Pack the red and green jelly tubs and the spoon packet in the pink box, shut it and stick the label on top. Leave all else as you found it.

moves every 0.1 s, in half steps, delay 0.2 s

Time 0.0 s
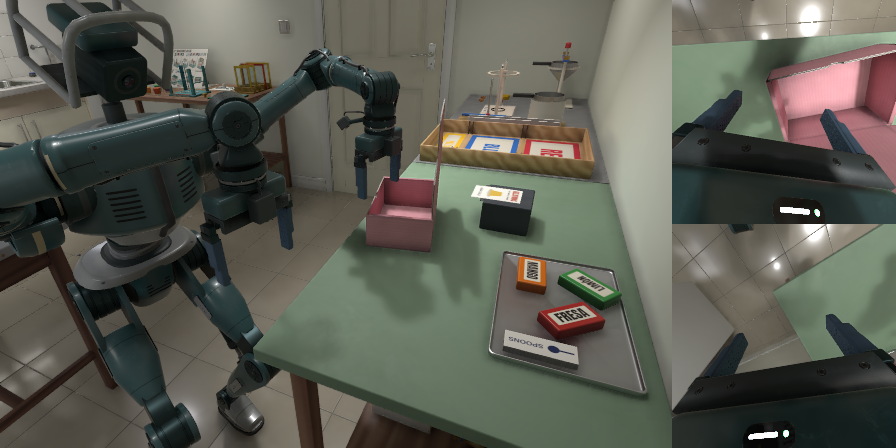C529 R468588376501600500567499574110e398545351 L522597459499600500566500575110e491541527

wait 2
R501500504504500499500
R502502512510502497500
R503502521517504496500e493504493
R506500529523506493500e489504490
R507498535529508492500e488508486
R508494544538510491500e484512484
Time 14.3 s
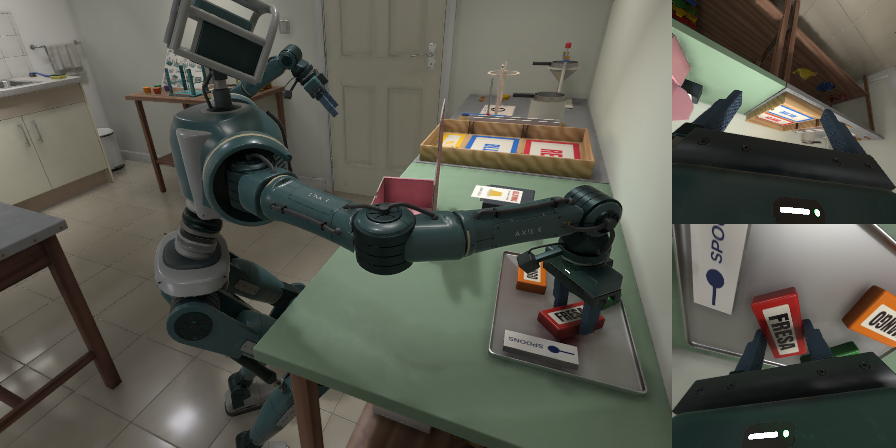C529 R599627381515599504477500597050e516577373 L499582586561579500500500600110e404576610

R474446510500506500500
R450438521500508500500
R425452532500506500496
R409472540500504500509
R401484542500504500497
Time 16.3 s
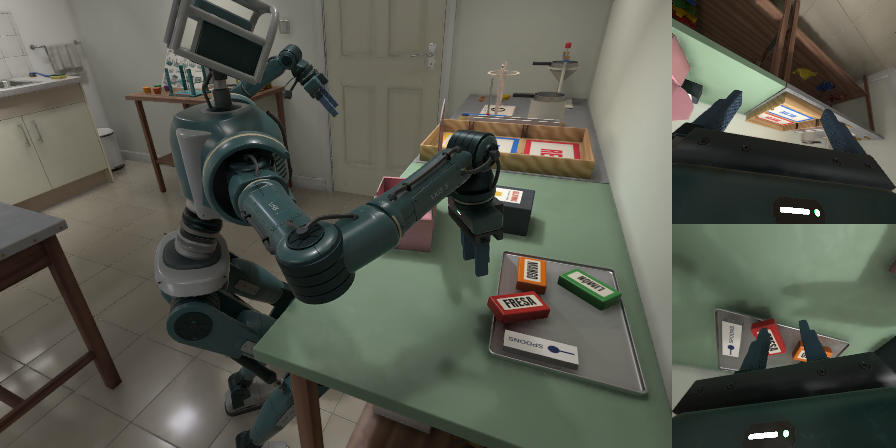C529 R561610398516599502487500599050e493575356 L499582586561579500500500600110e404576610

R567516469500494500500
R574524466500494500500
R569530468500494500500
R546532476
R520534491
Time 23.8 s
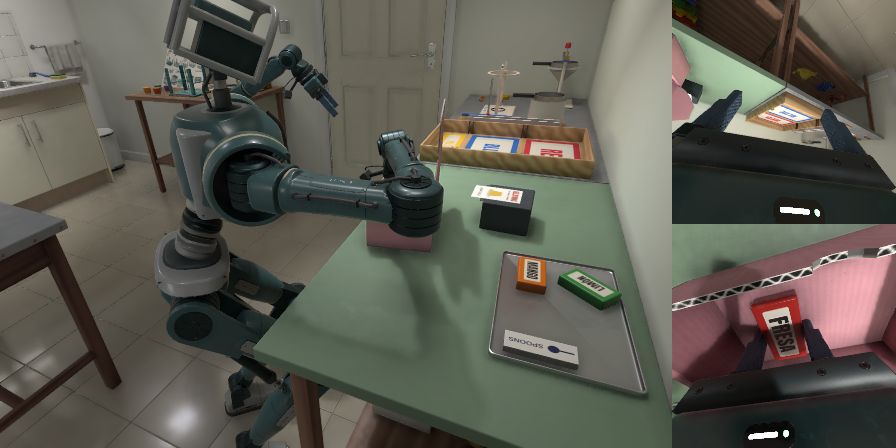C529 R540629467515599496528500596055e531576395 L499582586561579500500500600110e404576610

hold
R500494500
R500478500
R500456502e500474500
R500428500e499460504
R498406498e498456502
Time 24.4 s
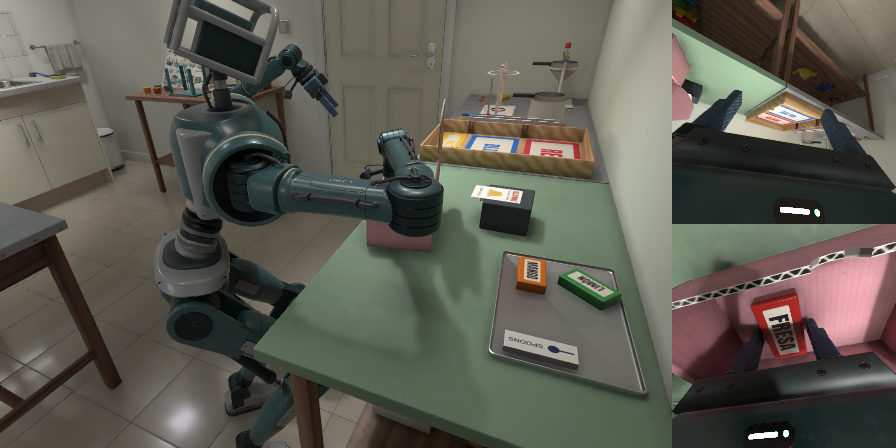C529 R540626467515599496528499596060e531574395 L499582586561579500500500600110e404576610

R486404482500502500500e491458493
R473418462e481464475
R473452432
R481486408
R486510397500502502500
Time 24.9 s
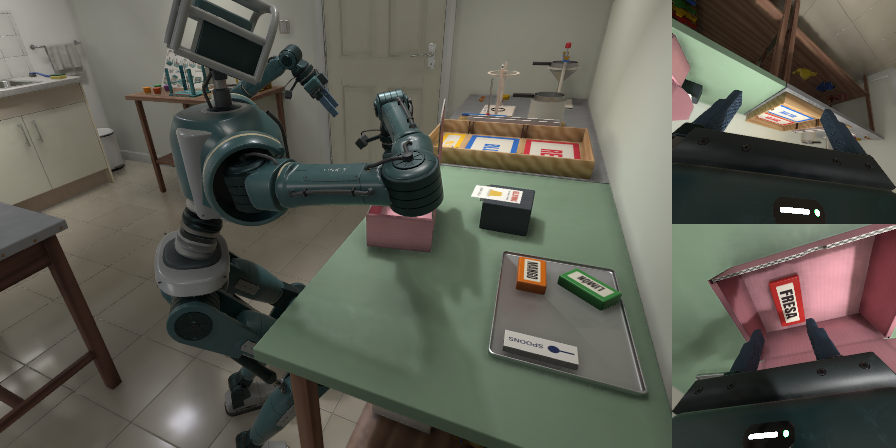C529 R536603461516599496529499596060e526565388 L499582586561579500500500600110e404576610

R491518396
R493520394
R499518397498502500500
R511516396498506500500
R523516396498508500500
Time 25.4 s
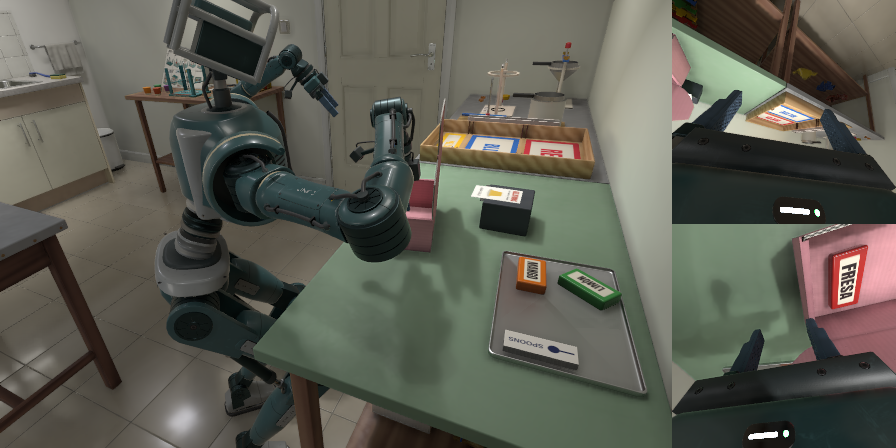C529 R533606433515599496530499595060e505572363 L499582586561579500500500600110e404576610

R541512401496514497500
R557508411497518495500
R574506424495522495500
R582504433495526495500
R595500447495528495500
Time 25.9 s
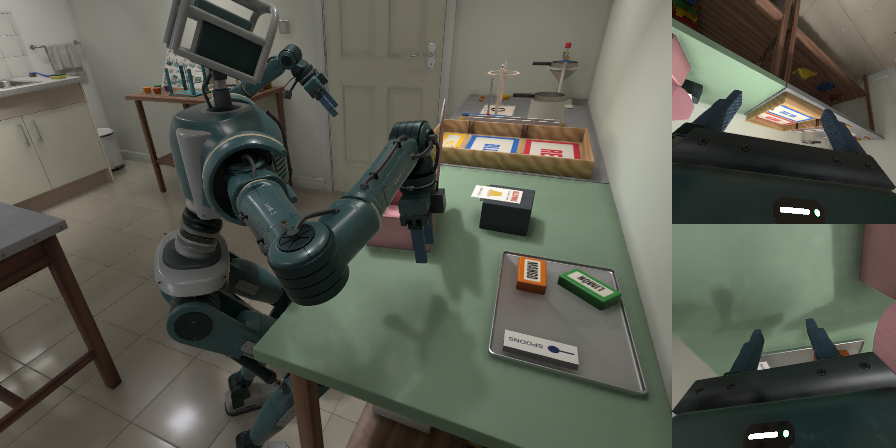C529 R544610406517598492541500591060e490575354 L499582586561579500500500600110e404576610

R602500462493528493500
R606500481493528493500e567490538 Le500502500
R608500495495526493500e574488547
R610496508495526493500e579488558
R609500516493526493500e581492568
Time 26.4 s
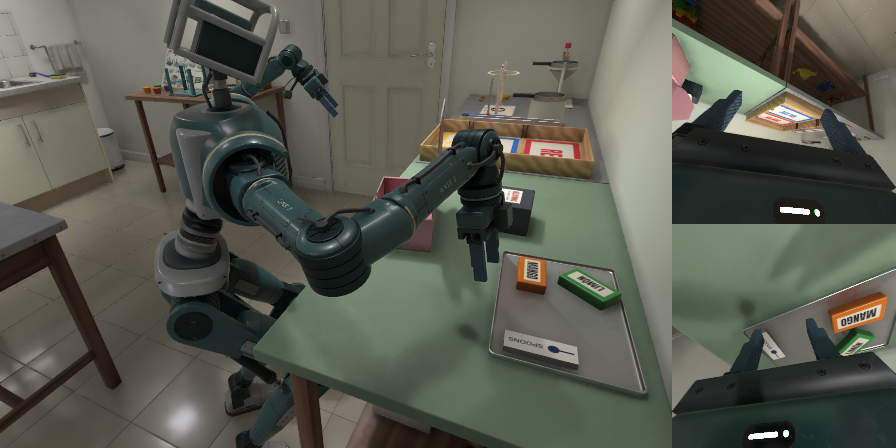C529 R570610394517597483563502577060e504573362 L499582586562579500500500600110e404576610

R608498522493526493500e578488578
R608498524495524493500
R602496523495522493500
R594498522495522493500
R578508519495520493500
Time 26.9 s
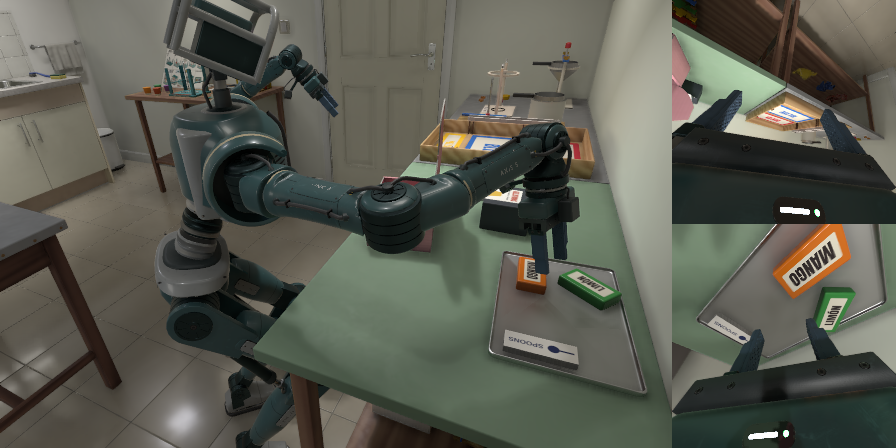C529 R599610397516595474580503560060e525571385 L499582586561579500500500600110e404576610

R562524517497518493500
R552534516497516493500
R534540513497514495500
R515540510497510495500
R505530505
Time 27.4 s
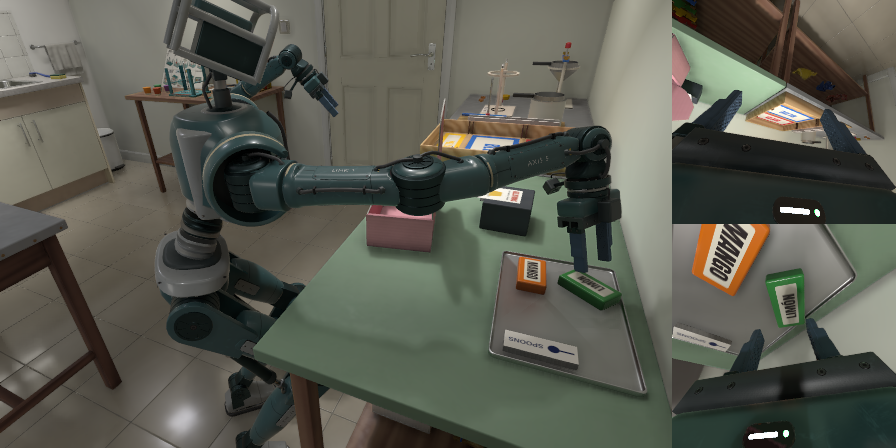C529 R617616400514594469589501545060e535572409 L499582586561579500500500600110e404576610

hold
hold
hold
R500500502
hold
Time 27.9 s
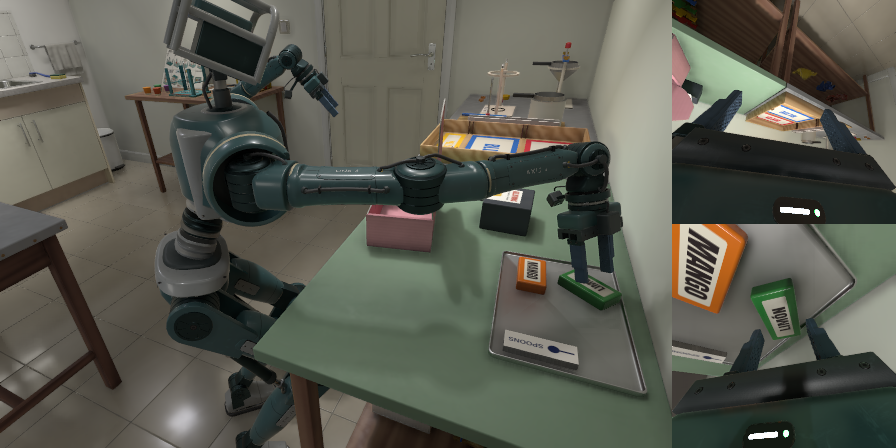C529 R618621401515593467591500542060e535574410 L499582586561579500500500600110e404576610

hold
R496516497
R492530497502500500500
R494536497
R498530500
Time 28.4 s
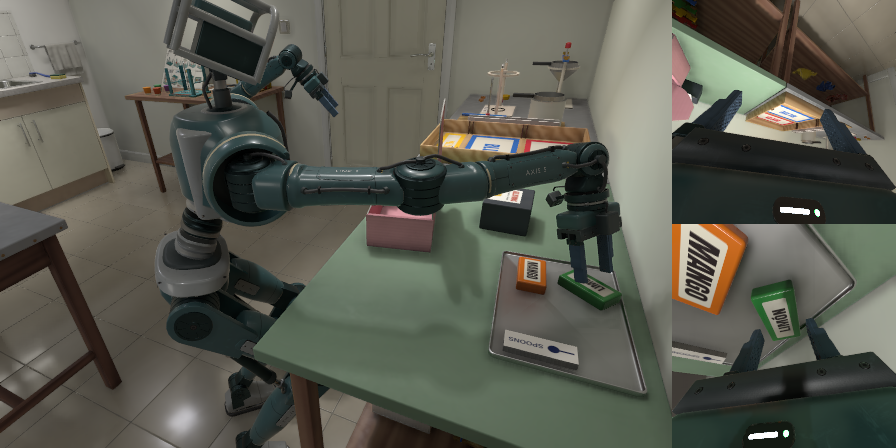C529 R617623401515593467591500542060e535576407 L499582586561579500500500600110e404576610

R500518500
hold
hold
hold
R500500500500500500497
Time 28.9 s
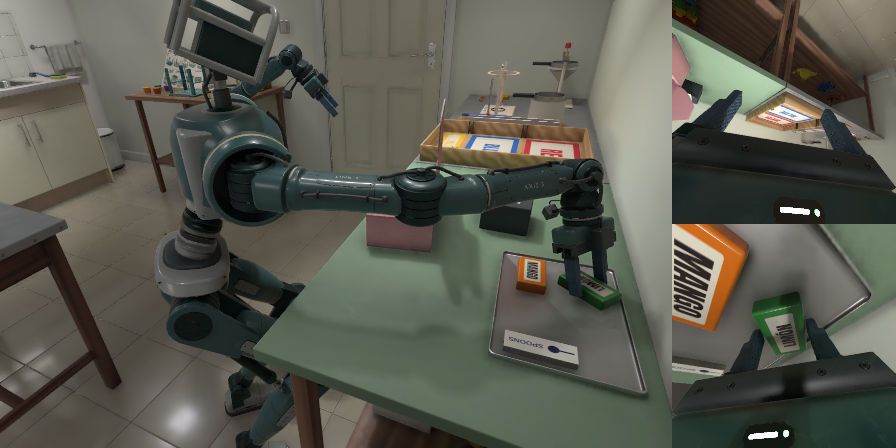C529 R617628401515594468591500542060e535578406 L499582586561579500500500600110e404576610

hold
hold
R500500500500500500497
hold
R500500500500500500497
hold
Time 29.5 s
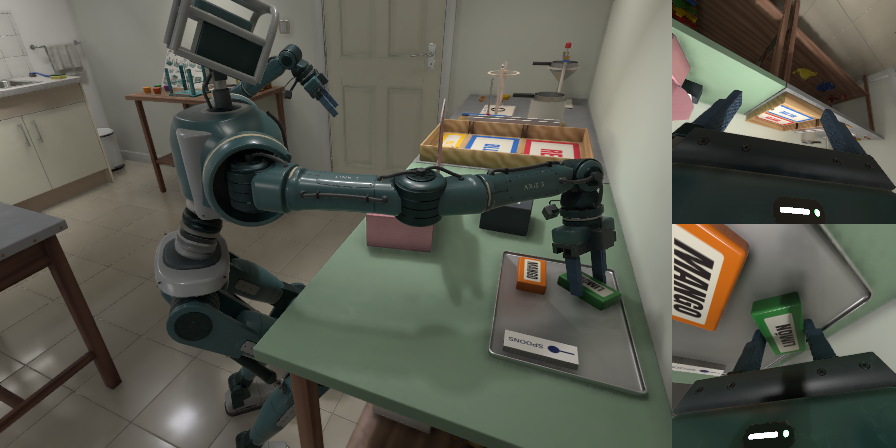C529 R617628401515594468591500542054e535578406 L499582586561579500500500600110e404576610

hold
R500498500500500500497
R500492500
R500482500
R500470502500496500500
R488450502500492500500e494472471
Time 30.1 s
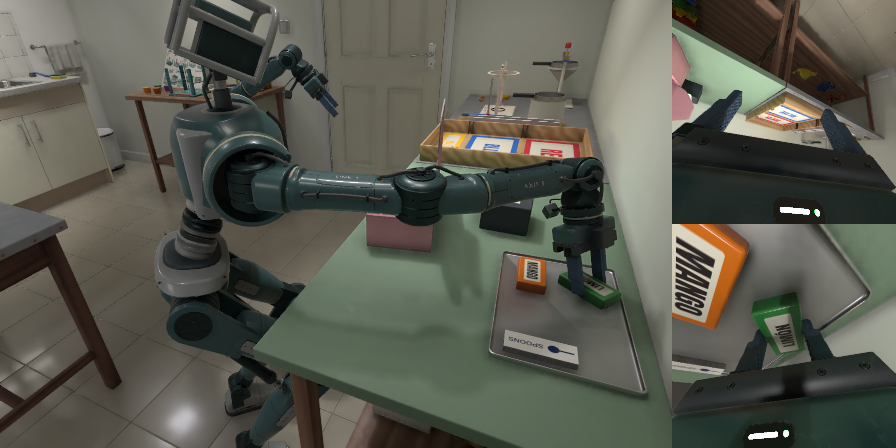C529 R617627401515594468591500542050e534577406 L499582586561579500500500600110e404576610

R467430503500488500500
R443426506500486500500
R424440509500484502500
R410450509500486502500
R404452508500486500500
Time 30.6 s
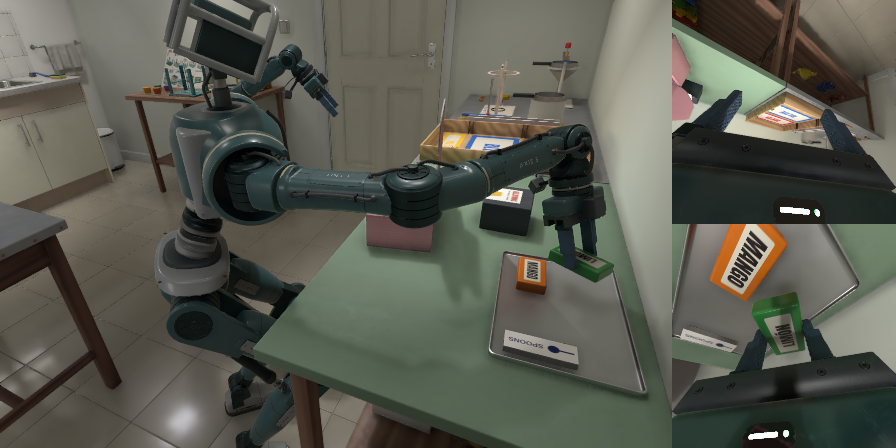C529 R605610402519593470585500553050e528571389 L499582586561579500500500600110e404576610

R404454510502486502500e449490434
R401452512502486502500e455486447
R401452512500486502500e456492453
R404452510500486502500e459496460
R404454510502484502500e462496466
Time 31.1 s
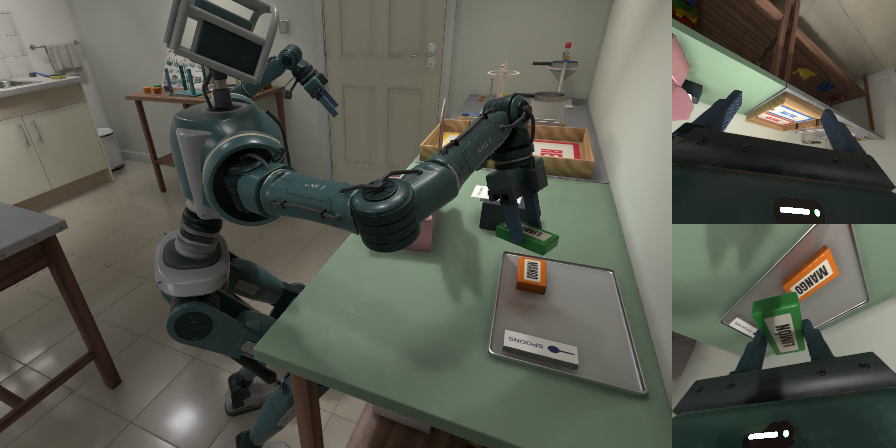C529 R579597405523593472577500564050e514569372 L499582586561579500500500600110e404576610

R405454513502486502500e460478470
R405458517500486502500e457462474
R402464524500486502500e459460478
R398476534500488502500e464464483
R401490542500488502500e475468492
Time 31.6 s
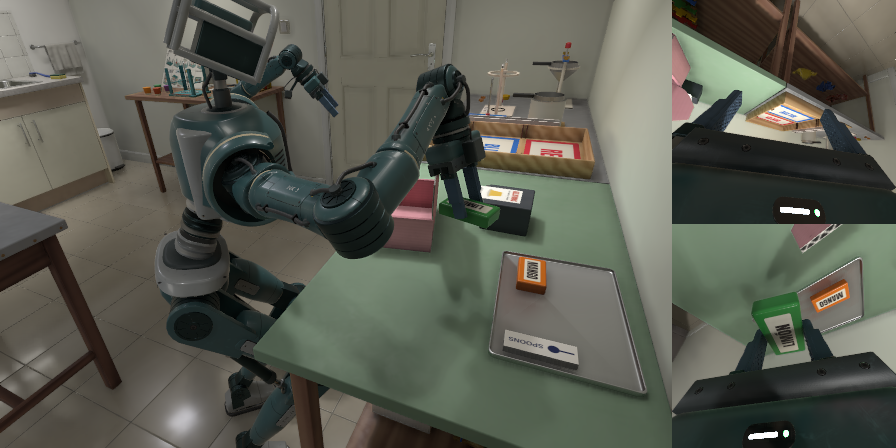C529 R552585409527593476567500574050e503562363 L499582586561579500500500600110e404576610

R409500556500488502500e493472503
R427512574502488502500e517466523
R446520591502486502500e534452541
R473522601500484502500
R497524607500484500500
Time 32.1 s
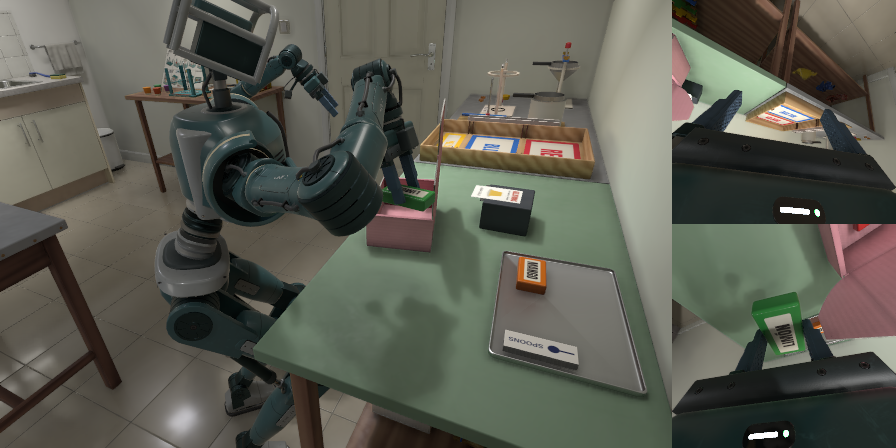C529 R530587427529593479557500582050e503553366 L499582586561579500500500600110e404576610

R515526609502484500500
R525526609502482500500
R531526609502482500500e551472594
R531524609502484500500
R531524609502484500500
